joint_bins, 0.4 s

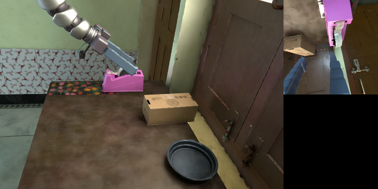R joints -28 22 2 25 41 -15 -12, 740 168 155, 81 -13 -57, 15 99 0, 92. Torso joints 286. Camera 423 -595 516, 39 75 -53, 91 -40 10

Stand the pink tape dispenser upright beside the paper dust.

75 130 153 118 177 130 74 252 126
